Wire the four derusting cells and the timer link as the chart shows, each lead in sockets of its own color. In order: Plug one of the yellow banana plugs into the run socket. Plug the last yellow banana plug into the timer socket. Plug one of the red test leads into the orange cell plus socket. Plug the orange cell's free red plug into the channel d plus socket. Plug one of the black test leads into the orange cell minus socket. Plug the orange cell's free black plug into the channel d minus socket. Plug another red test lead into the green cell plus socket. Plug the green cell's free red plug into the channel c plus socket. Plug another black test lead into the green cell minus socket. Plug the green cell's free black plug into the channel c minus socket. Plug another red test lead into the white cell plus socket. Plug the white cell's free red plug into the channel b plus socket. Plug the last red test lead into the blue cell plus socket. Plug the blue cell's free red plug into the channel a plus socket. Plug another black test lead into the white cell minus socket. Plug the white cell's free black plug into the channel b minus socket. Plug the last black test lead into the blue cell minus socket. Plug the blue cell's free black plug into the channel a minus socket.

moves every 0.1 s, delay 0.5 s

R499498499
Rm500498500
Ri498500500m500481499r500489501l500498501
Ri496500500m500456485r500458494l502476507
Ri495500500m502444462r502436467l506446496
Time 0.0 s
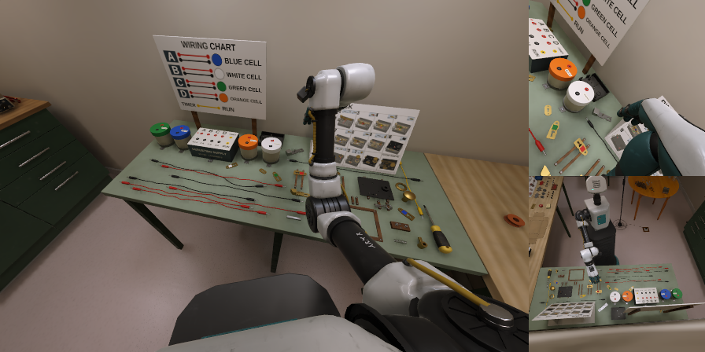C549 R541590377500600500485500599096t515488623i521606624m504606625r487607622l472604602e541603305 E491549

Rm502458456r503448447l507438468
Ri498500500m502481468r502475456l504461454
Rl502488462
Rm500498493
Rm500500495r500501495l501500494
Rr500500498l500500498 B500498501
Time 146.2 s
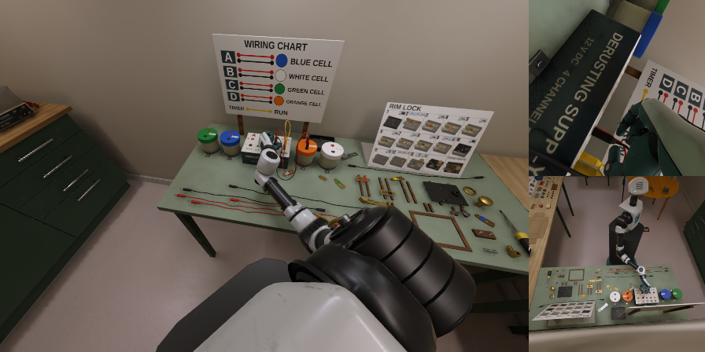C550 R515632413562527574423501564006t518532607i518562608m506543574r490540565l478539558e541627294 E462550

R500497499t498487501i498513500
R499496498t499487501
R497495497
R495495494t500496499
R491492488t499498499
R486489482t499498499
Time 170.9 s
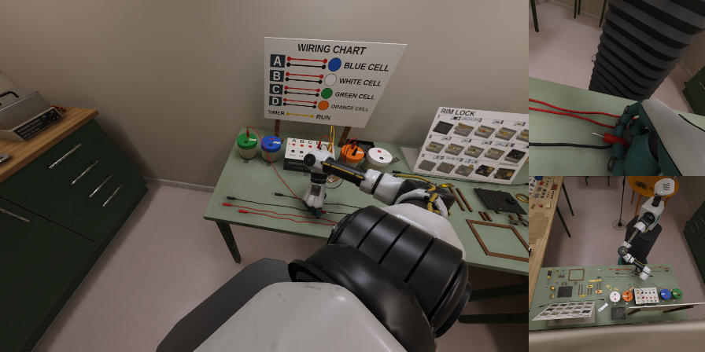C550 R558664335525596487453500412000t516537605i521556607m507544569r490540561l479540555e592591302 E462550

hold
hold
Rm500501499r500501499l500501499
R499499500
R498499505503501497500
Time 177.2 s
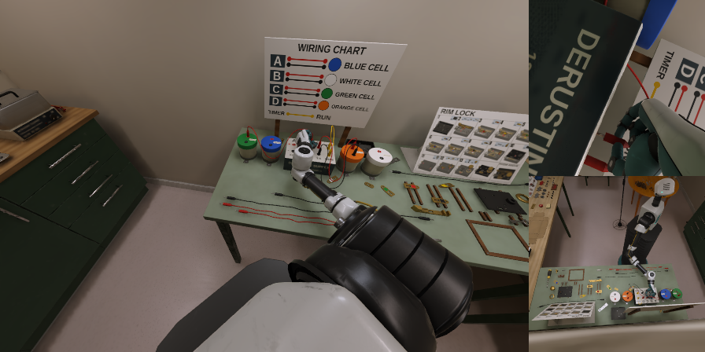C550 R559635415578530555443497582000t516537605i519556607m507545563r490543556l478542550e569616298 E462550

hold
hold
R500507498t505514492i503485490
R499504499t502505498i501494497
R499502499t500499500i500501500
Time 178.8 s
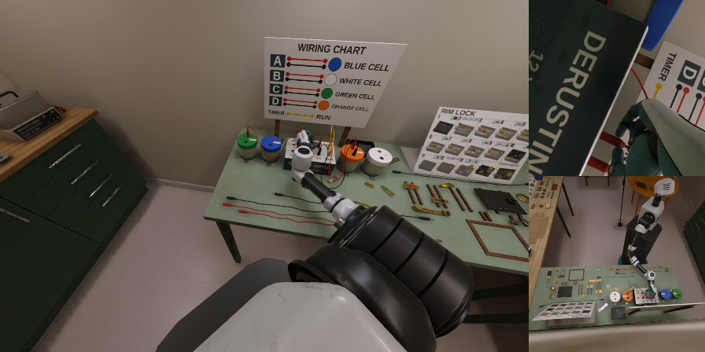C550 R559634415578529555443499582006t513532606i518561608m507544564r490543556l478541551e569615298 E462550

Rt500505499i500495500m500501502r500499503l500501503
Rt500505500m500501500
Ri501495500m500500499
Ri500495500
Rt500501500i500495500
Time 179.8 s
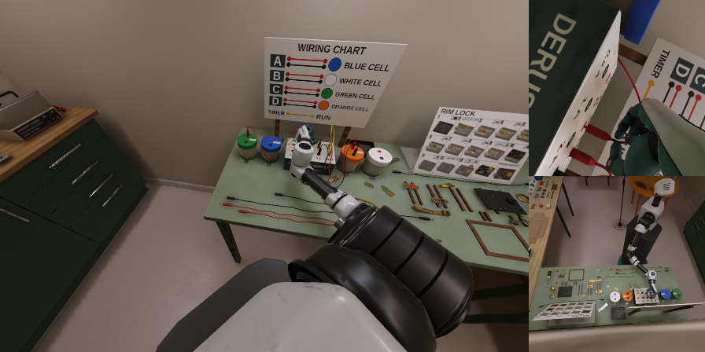C550 R559630415579527555443500582000t517537607i519556608m506543574r490540566l478539560e570614299 E462550

Rt502515492i503488491m500500498r500501498l501500498
Rt503525484i505480482m500500497r500500497
R499500499t504529479i506477477m500500497l501500497
R499506499i506477479m500500497r500500497
R499511498t505525481i506478479m500500497r500500497l501500497
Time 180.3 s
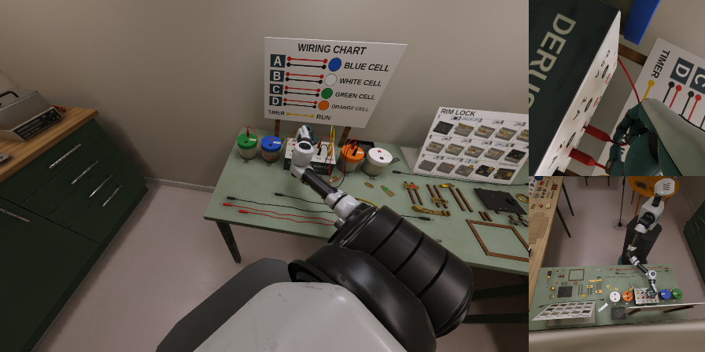C550 R559630416579527555443500582000t517534606i520550608m506543574r490540566l478539560e570614299 E462550

R499517497t505525481i506477478m500500497
R499520497499500500500m500500497r500500497l500500498
Rm500500497l500500498
R501512499t507526480m500500497r500501497l500500498
R501504499m500500497l500501498
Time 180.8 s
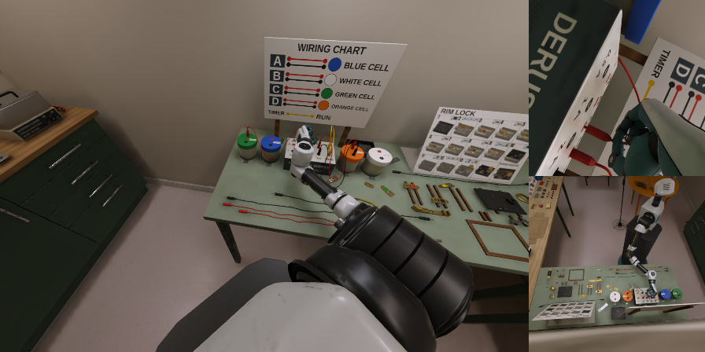C550 R559630416579527555443500582000t517541604i520547606m506543571r490540563l479539557e570614299 E462550

R501498500r500501498l500501498
R501497500m500501498r500501499
Rr500501499l500501499
Rm500501499r500501499l500501499
Rm500501499r499501499
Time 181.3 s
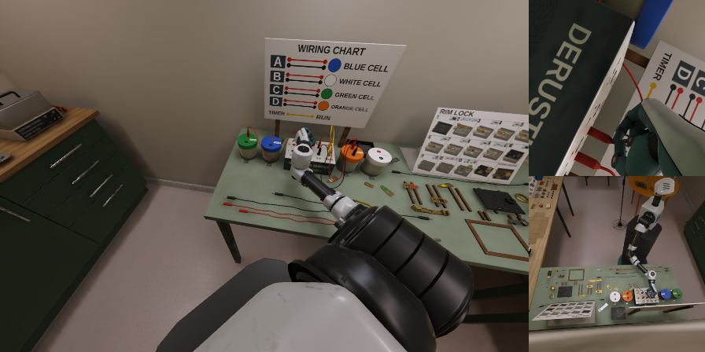C550 R559632417579526556442499582000t514542604i520548607m506543566r490540559l479540554e569616300 E462550

R500499498
R500498499t508519487i504483484m500500501r500501501l500500501
R499497500t505501497i500502496m500500502r500499504l501498503
Rt504483502i497522501m500497508r500498508l501497505
R499497499t503477503i496527502m500499507r500499506l500499504
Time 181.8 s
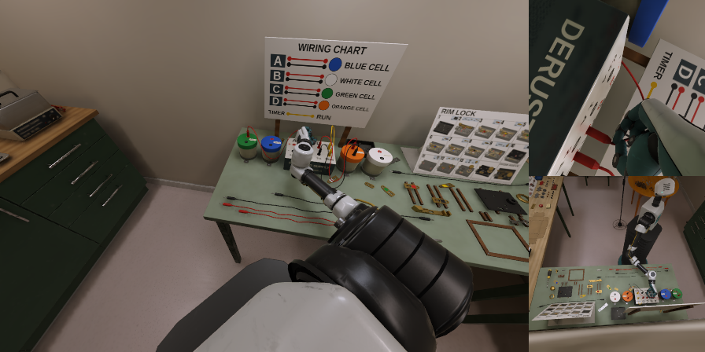C550 R559632416579527555443500582000t513543604i520547606m506544563r490542556l478541551e570615299 E462550

R497495498t505473505i496531503r500500503l500500503
R494496496t503484502i498514501m500501507r500500502l500500502
R489494493t501495499i500503500m500501507r500500502
R484491489t499501499i500497500r500500502l501500502
R479485485t499503499m500500501r500500502
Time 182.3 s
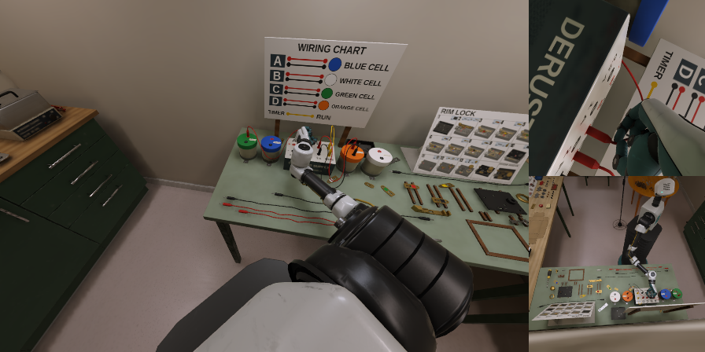C550 R559631416579527555443500582000t513537604i519557605m506543567r490540561l479539555e569615299 E462550

R475480482m500500498l501500502
R476484479501500508500t500501500l500500501
R481495476501501519500
R485507472501502530500
R486515467500503536500
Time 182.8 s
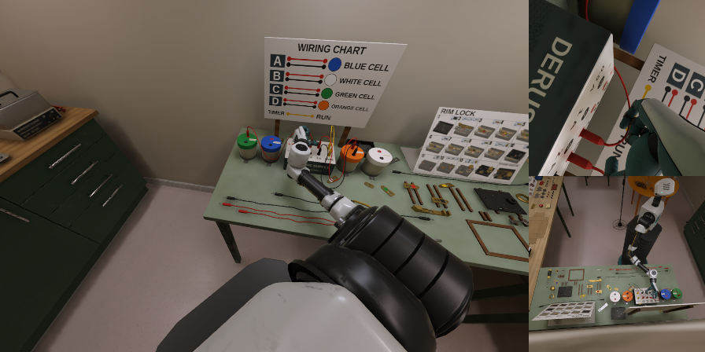C550 R554629413579527555443500582027t516518606i516576607m506544577r490541565l479539558e568616298 E462550

R485519462497505540500
R484521460494506540500
R483521459492508539500
R483522458490510538500
R483522457487511538500
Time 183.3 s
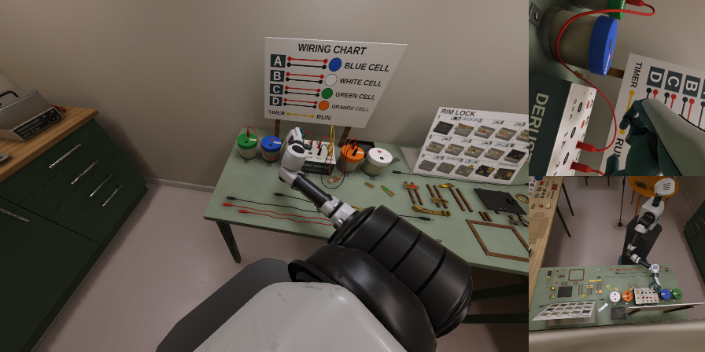C550 R545628402570547555446484583026t516519606i516575607m506544575r490541566l478539559e570618294 E462550

R483523457485513537500
R484521459484514534500
R485519462484514530500
R487516466485513526500
R488514470486512522500
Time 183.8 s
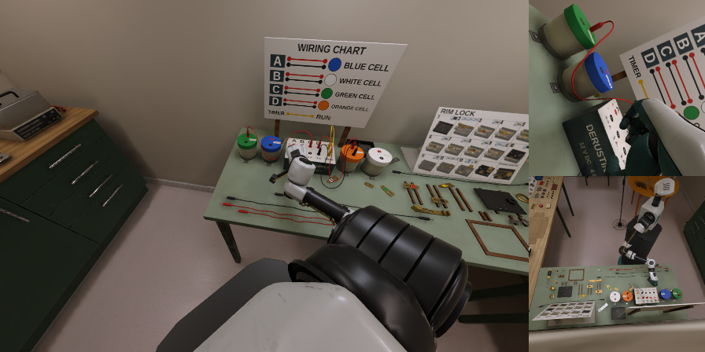C550 R536640383531586541474467591026t516519606i516575607m506544575r490541566l478539559e582613285 E462550

R490510476488511517500
R492508481490509514500
R495505488493506509500
hold
hold
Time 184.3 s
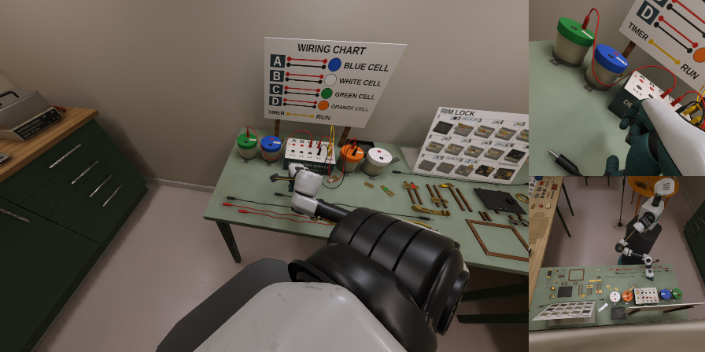C550 R528650363489598515508486599026t516519606i516575607m506544575r490541566l478539559e592605280 E462550

hold
R498499500
Rt500502500i500498500
R494505501t501508500i501494500
R488513502t501509498i502491498m500499498r500500498l501500499
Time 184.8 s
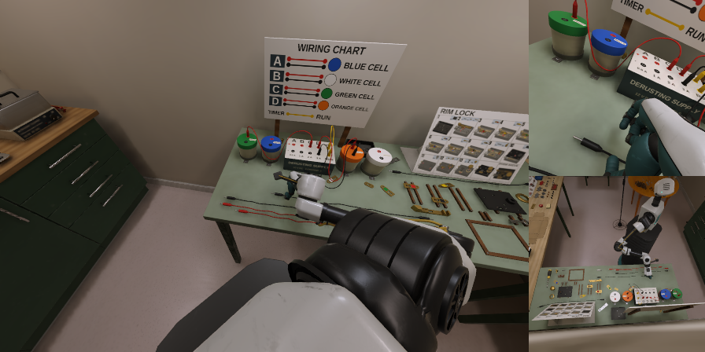C550 R525653356473596505521500598026t516519606i516575607m506544575r490541566l478539559e596601279 E462550

R483520503500499500500t501504500i501495500m500499500r500499500l501500500
R481521502t501504500i500496501
R486520502t500499501m500500501r500500501l500500501
R492517501501499500500t500500501
R497512500t500500499i500498499
R499507500t501511496i502488495m500500498r500500498l500500498
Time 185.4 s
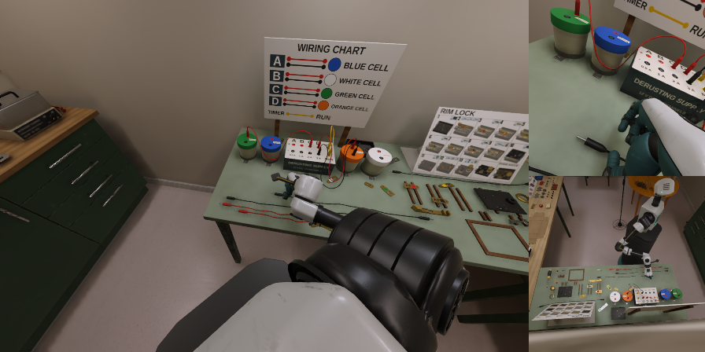C550 R522656357473596505520500598015t517526606i518568606m506544574r490541565l479539559e591608275 E462550

R500503500t500501499i500498499m500501500r500500499l501500500
Rt500499501i500502501r500500501l501500500
Rm500500501r500500501l500500501
Rt500498501
hold
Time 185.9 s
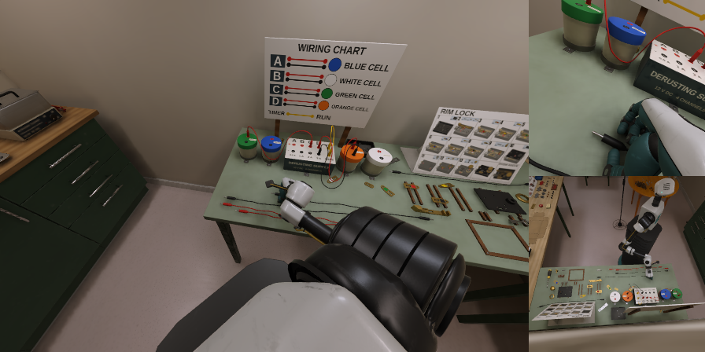C550 R518665357473596505518500598012t517527606i518565607m506543574r490540566l479539560e578621267 E462550

hold
hold
R498500500
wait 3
Rt500504500i500495500
hold
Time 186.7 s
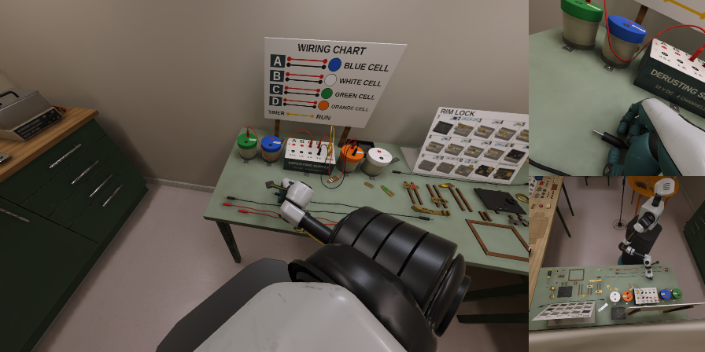C550 R518666357473596506519499598011t518528606i518565607m507543574r490540566l479539560e577621267 E462550

hold
Rt500503500i501495500
Ri501495500
hold
Rt500499500i500499500
Rt501505497i501494496m500500498r500500498l500500499
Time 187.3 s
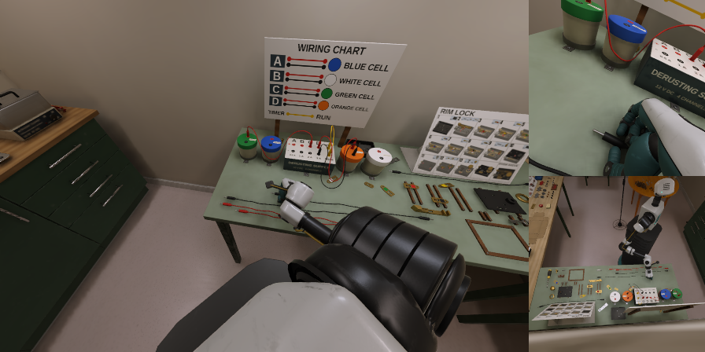C550 R518666358473596506518500598007t518531606i518562608m507543574r490540566l479539560e577621267 E462550

Rt501512494i502489493m500500497r500500497l501500497
Rt502516492i503486491m500500497
R498497500t501511495i502490494m500500497r500500497l501501497
R498494500t501508497i502492497m500500497r500500497l501500497
R498490500t501506498i501494498m500500497
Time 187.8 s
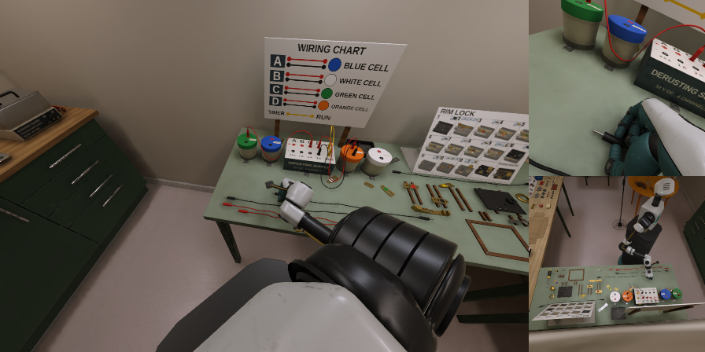C550 R518666358473596506519499598002t518533606i519557608m507543574r490540566l479539560e577621267 E462550

R499488500m500500497r500500497l500500498
R499487499i499493496m500500497l500500498
R499486499m500500497r500501497l500500498
R499487500
R499491500m500501497r500501498l500501498
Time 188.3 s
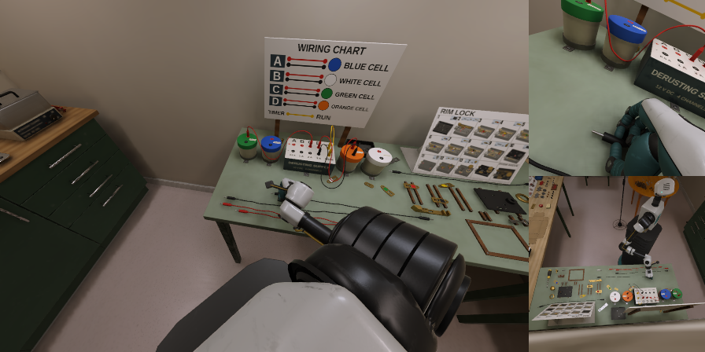C550 R518665357473596506519500598000t518535605i521556607m507543570r490540562l479540556e577621267 E462550

hold
hold
Rm500501499r499501499l500501499
hold
R499494500
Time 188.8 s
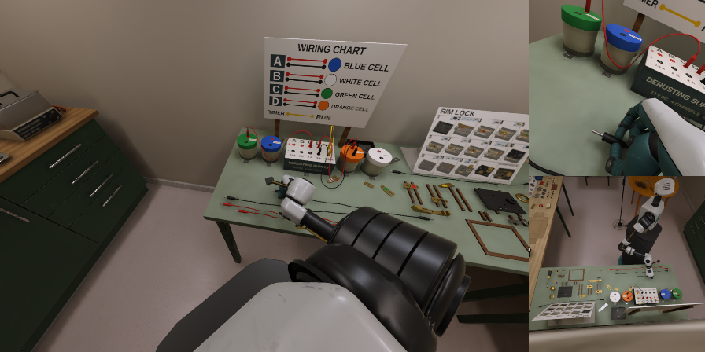C550 R518660357473596506519499598000t518535606i519556608m507543565r490541558l479539553e580619269 E462550

R499487500499501500500r500502499l500501500
R497480503502499498500
R492476509506495496500
R485475520513490492500
R479477530518486488500
R472476541522483482500t501507496
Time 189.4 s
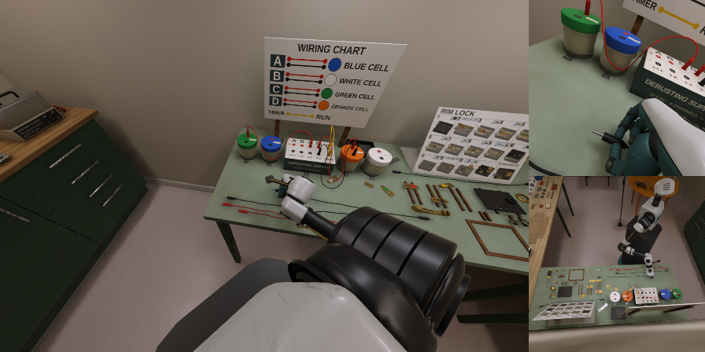C550 R518658357473596506519500598000t518535606i519556608m507545563r490542556l478541551e581618270 E462550

R468474548525482478500t501509495i502492495
R464470552526483473500t501511494i502490494
R464470551525484469500t501512493i502489493
R463470550522485466500t501513492i502487492
R465471547519487463500t502515492i503486491
